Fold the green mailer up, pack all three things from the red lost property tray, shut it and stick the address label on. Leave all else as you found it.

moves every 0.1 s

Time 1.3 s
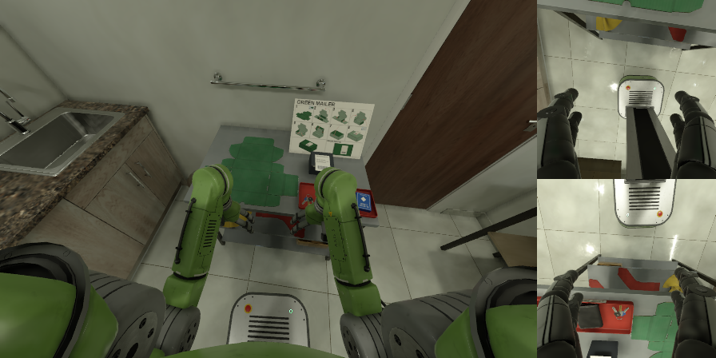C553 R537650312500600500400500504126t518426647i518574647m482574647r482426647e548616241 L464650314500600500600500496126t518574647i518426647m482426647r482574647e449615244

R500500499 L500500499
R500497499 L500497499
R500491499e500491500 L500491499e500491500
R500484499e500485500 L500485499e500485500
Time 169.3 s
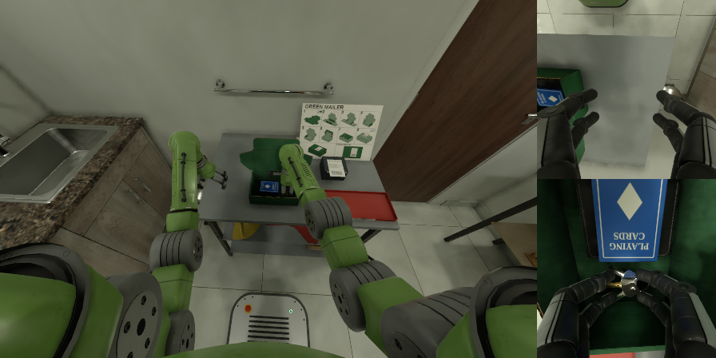C553 R520687377501600503505496600027t517477646i518520645m482523646r482478646e535607300 L438655363508599514400507505079t519548647i518452647m482452646r482548647e444613280

R501512500
R501506499
Rt501505499i500494499m500492498r500507498
R501501498500500500500t501506498i500493498m500490497r500509497
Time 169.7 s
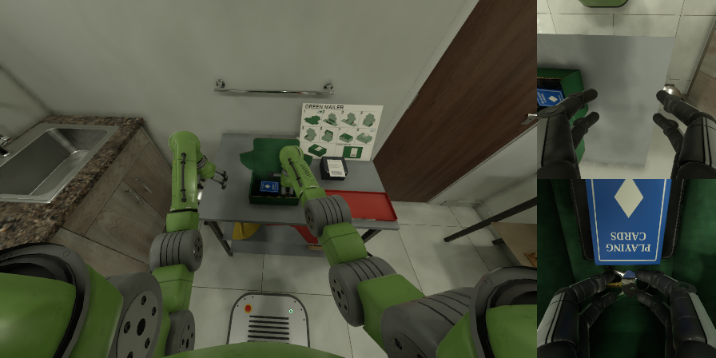C553 R520689378500600503504497600027t517477646i518520645m482523646r482478646e535608302 L438655363508599514400507505079t519548647i518452647m482452646r482548647e444613280

R501501498t501508497i500491497m500488496r500511496
Ri500490497
R501500498t501504498i500495498m500492497r500507498
R501499498t501497500i500504500m500501499r500498500
Rt501493501i500510501m500507501r500492501
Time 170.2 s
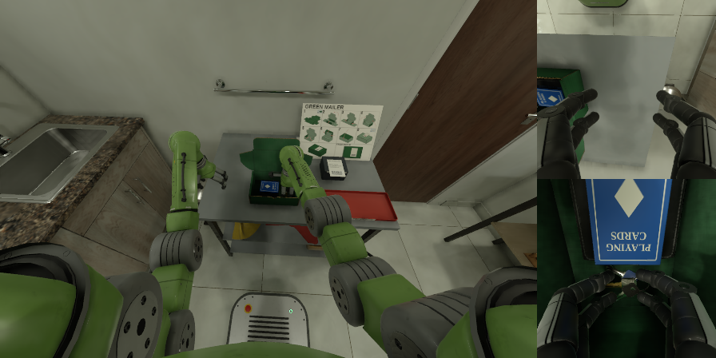C553 R520689377500600503504497600030t518476645i518521645m482523645r482477645e535607302 L438655363508599514400507505079t519548647i518452647m482452646r482548647e444613280

Rt501492501i500511502m500509501r500491501
Ri500509502r500492501
R500495498i500504500m500503500r500497500
R500476497503500500500i500501500r500499500e501503490
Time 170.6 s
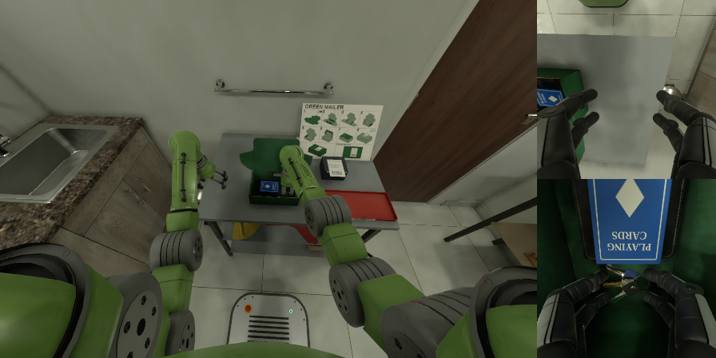C553 R520688377500600503504497600046t518469646i518531647m482531646r482469646e535607302 L438655363508599514400507505079t519548647i518452647m482452646r482548647e444613280

R501456496506500500500 Le500504504
R506446492507500499500
R511450489505498499500
R514463489503487498500
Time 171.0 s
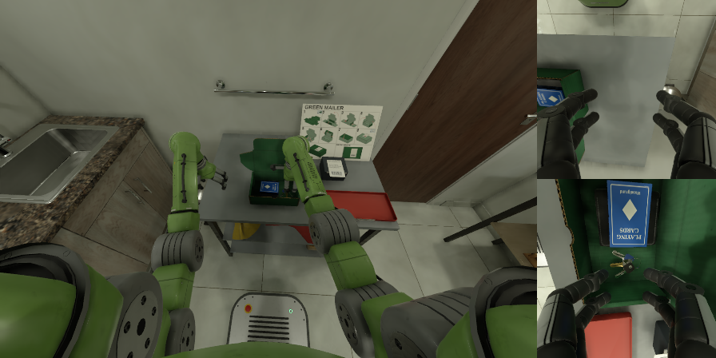C553 R522669375501599512502488599046t518469646i518531647m482531646r482469646e537608292 L438656363508599514400507505079t519548647i518452647m482452646r482548647e444615280

R517477490501474496500
R518487490500466495500
R518489491499463495500
R517490491499463495500
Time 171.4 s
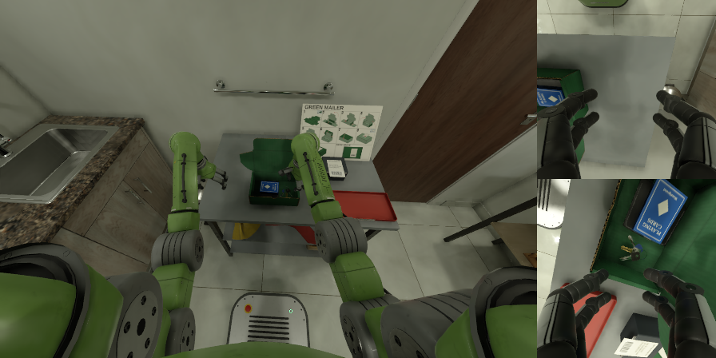C553 R529663371501599513455489589046t518469646i518531647m482531646r482469646e540609287 L438656363508599514400507505079t519548647i518452647m482452646r482548647e444615280

R517491491499463495500
R516493490500463495500
R516494491500463495500
R516496493500463495500
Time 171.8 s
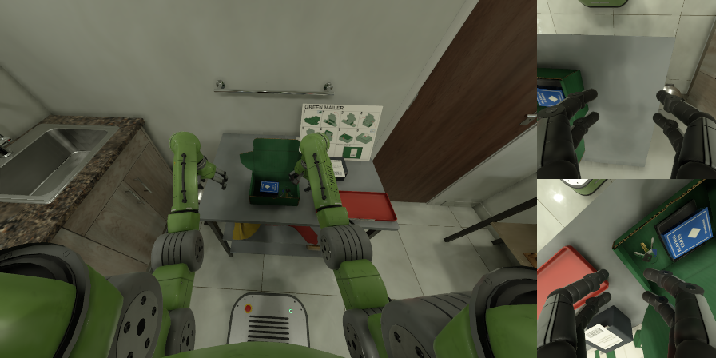C553 R536661368501599514416493554046t518469646i518531647m482531646r482469646e543611284 L438656363508599514400507505079t519548647i518452647m482452646r482548647e444615280

R516496494500463494500
R515498494500463494500
R514498495500466495500
R509499496499478497500
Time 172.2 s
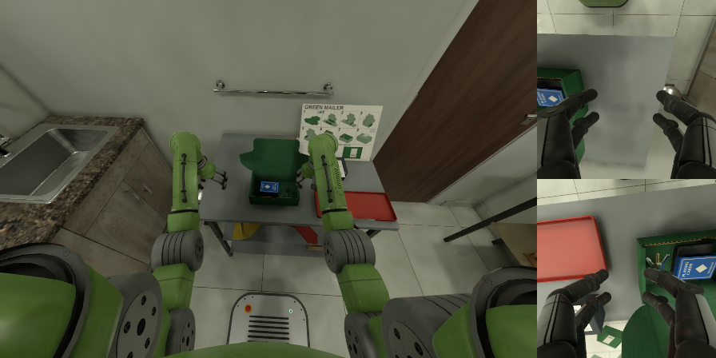C553 R542660366501599515400499508046t518469646i518531647m482531646r482469646e545614282 L438656363508599514400507505079t519548647i518452647m482452646r482548647e444615280

hold
hold
hold
R503485499501484500500t500504500i500495500m500495500r500504500e503500503 L504489500501515501500t500495500i500506500m500506500r500494500
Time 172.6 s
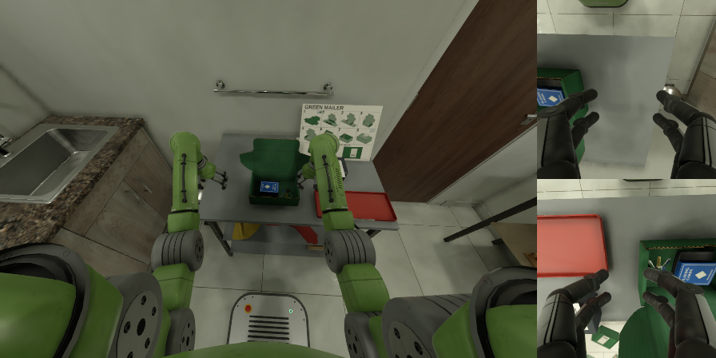C553 R542660366501599514400500503046t518469646i518531647m482531646r482469646e546614282 L438656363508599514400507506079t519548647i518453647m482452646r482548647e444615280

R506470499502468500500 L509478502502529501500t500489500i500511500m500511500r500489500
R507463500502459501500t500504500i500495500r500504500 L513473506503536502500t500489500i500512500m500512500r500488500
R506467501501459501500t500504500i500495500m500495500r500504500 L515475508503537502500t500490500i500512500m500512500r500488500
R504472502501459501500t500504500i500495500r500504500 L517478511503537502500t500489500i500512500m500512500r500488500
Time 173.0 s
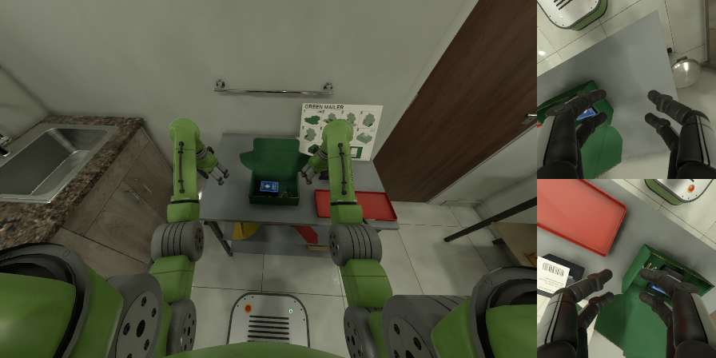C553 R544645367492599514414500449034t518475646i518525647m482525646r482474646e548610284 L443645366512598513416503554052t519535647i518466647m482466647r482534647e444610285

R503475504501460501500t500504500r500504500 L518480514502537501500t500488500i500512500m500512500r500488500
R501478509501461502500t500507498i500489497m500489497r500511497 L520483516502535501500t500498500i500502500m500502500r500498500
R500481518501463503500t500501500i500499500m500499500r500501500 L521484518502533500500t500491497i500514496m500514496r500486496
R497484534501467504500t500506499i500491498m500491498r500508498 L524486524502530498500t500497500i500503500m500502500r500498500
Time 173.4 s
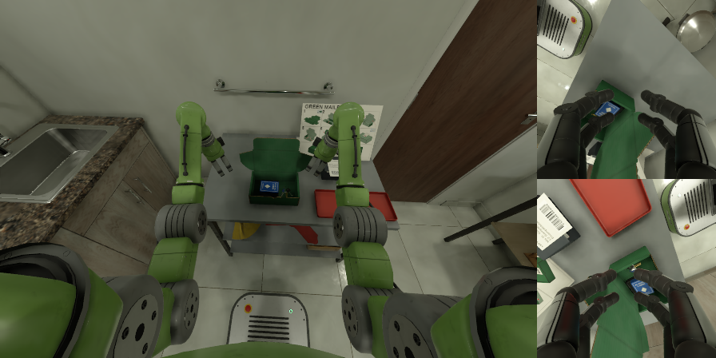C553 R544637372482598508453499412023t518479646i518518646m482519645r482481645e551603292 L451638373516598508452501587029t519524645i518478645m482478645r482522645e446604294

R495487547501471504500t500498502i500504502m500504502r500497502 L525487530501527496500t500496501i500503501m500503501r500497501
R494490549501477504500t500498501i500504501e503462550 L524490532501522496500t500496499i500507499m500507499r500493499
R495493544501482503500i500506501 L521493530501518497500t500483493i500525490m500525490r500474490
R495494538502485502500 L520493528501515497500t500500501i500498500m500499500r500501500
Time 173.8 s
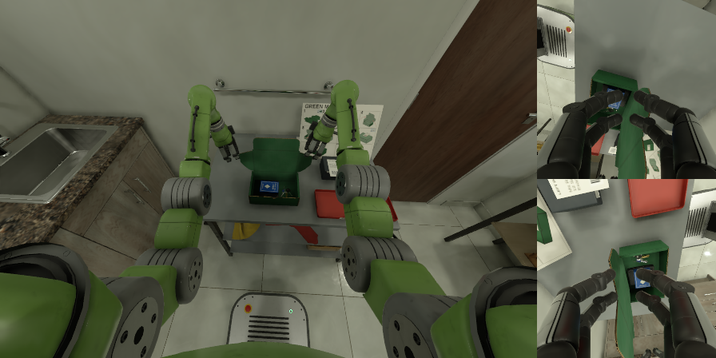C553 R541634390475597500484496401027t518478647i518521647m482521647r482479647e552588311 L461635385523597502481503598004t519513643i518492641m482492641r482508642e448596307

R496494524503490501500m500501500r500499500 L521493528501515498500t500506503m500491503
L522494530501515498500
L520495528501514498500i500494502m500494502e508464532
R501500498 L513496517502508498500
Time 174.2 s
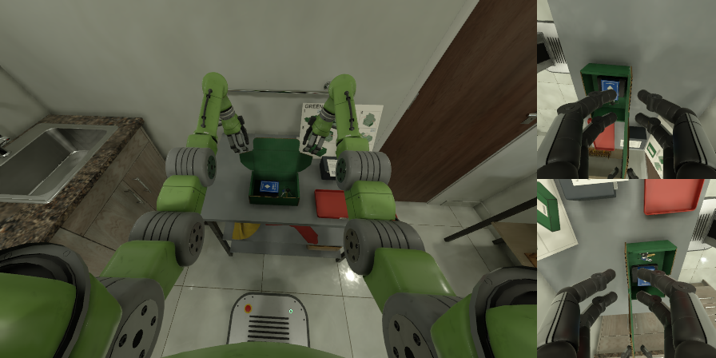C553 R540633395475597501490498401028t518478647i518522647m482522647r482478647e552582318 L469633398526597496502504600028t519522647i518478646m482479646r482521646e451584322

L504498506
hold
hold
hold
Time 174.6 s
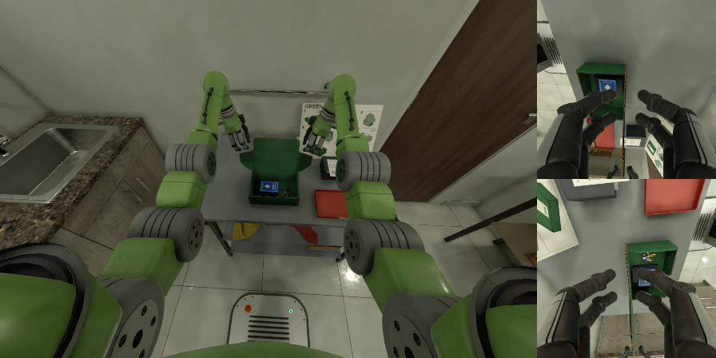C553 R541633396475597501490498401028t518478647i518522647m482522647r482478647e552583318 L470633399526596497502502600028t519522647i518478647m482478647r482521646e451582323

hold
R500499497 L500500497
L500500496
L500499496
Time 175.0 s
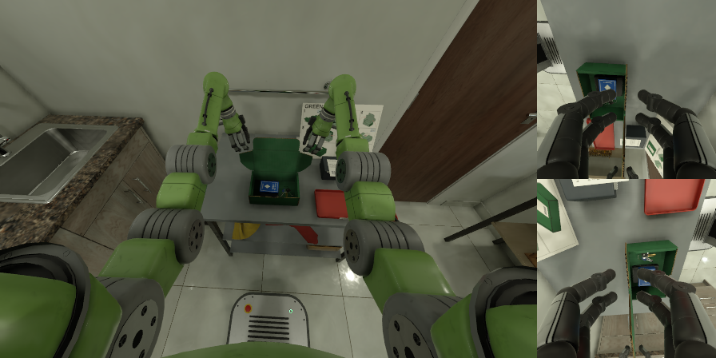C553 R540633395475597501489498401028t518478647i518522647m482522647r482478647e552583317 L469633398526596497502502600028t519522647i518478647m482478647r482521646e451583322

hold
hold
R500502497m500499500r500501500 L500501498t500499500i500501500m500501500
R500512497t500505500i500495500m500494500r500505500 L501512497500501500500t500494500i500505500m500505500r500496501
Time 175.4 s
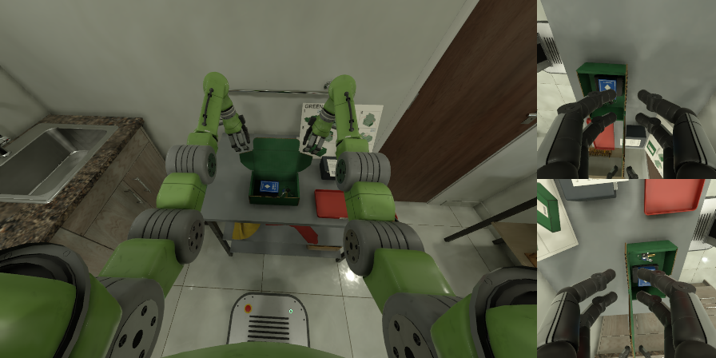C553 R541633395475597501490498401027t518478647i518522647m482521647r482479647e552583318 L469633398526596498502502600027t519522647i518478647m482479647r482521646e451583323

R499524496 L501523497501502500500i500505500
R499531496501500501500t500505500i500495500m500494500r500505500 L501531497t500494500i500505500m500505500r500495500
R499530496t500505500i500495500m500494500r500505500 L501530497501502500500t500494500i500505500m500505500r500494500
R500519497501499500500t500505500i500495500m500494500r500505500 L501519497t500494500i500505500m500505500r500494500
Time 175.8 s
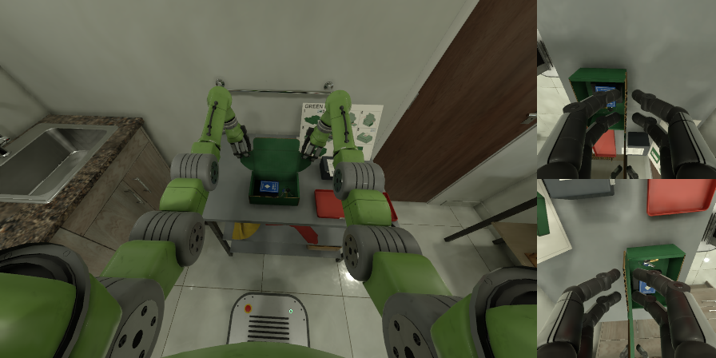C553 R540645394474597501490499401014t518486647i518516647m482514647r482485647e552590316 L470645398526596497505502600012t519513647i518485647m482485647r482515647e451589322

Rt500505500i500495500m500494500r500505500 Lt500494500i500505500m500505500r500495500
Rt500505500i500495500m500494500r500506500 Lt500494500i500505500m500505500r500494500
Rt500505500i500495500m500494500r500506500 Lt500494500i500505500m500505500r500494500
R499499497t500505500i500495500m500494500r500506500 Li500505500m500505500r500494500
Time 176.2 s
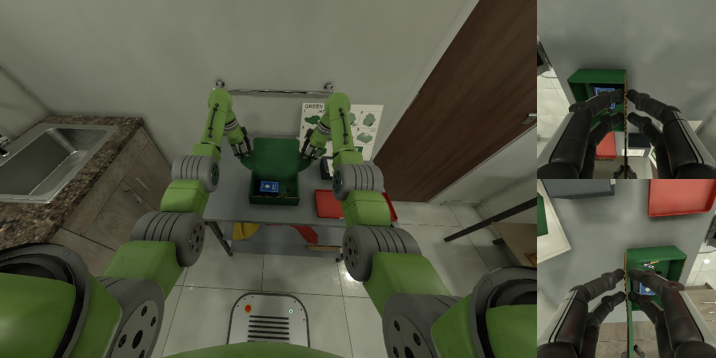C553 R540646395474597502491499400003t518491647i518510647m482509648r482491647e552592316 L470646398526597498505501600001t519507647i518490647m482490647r482509647e452590322

Rt500500499i500495500m500499499r500505500 Lt500499500i500503500m500505500r500495500
Rt500501499m500496498r500502499 Lt500493496i500509496m500508496r500491496
R500500497500502500500t500513494i500484492m500480490r500518491 L500499497501498500500t500481489i500526485m500525485r500475485
R499499494500513500500t500525487i500470480m500465478r500533478 L501499493501487500500t500471482i500539473m500538473r500462472
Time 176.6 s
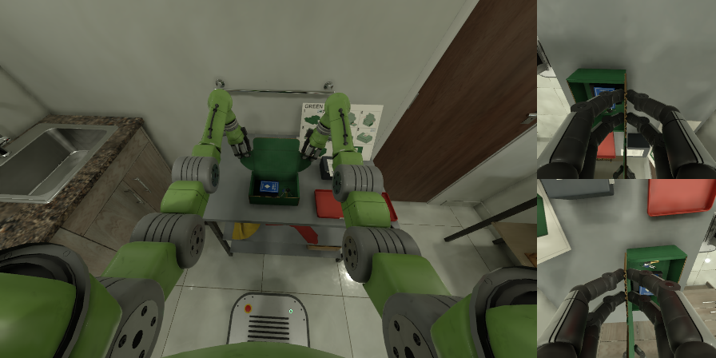C553 R540646394474597502488499401000t518493646i518506646m482507647r482493647e552592315 L470646398526597499503500600000t519505646i518492646m482493646r482506646e452591321

R497499489500525500500t500531480i500461469m500456466r500542467 L501498488500475500500t500469479i500542468m500541469r500460468
R496498486500532500500 L502498485500468500500i500541469
R495498487500533500500r500540468 L504498486500466500500r500461469
R494499489500532500500 L505499488500466500500
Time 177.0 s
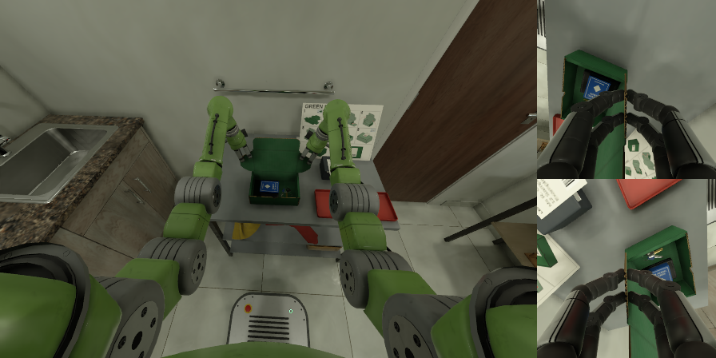C553 R539646390478597513447500415000t518494646i518506646m482507647r482494646e551600307 L471646394523597511459500591000t519504646i518492646m482493646r482505646e452601312

R493500491500532500500 L506500490499466500500
R492500493500533500500 L507500491499467500500
R491499493500533500500 L508499492500467500500
R490499493500533500500 L509499492500466499500
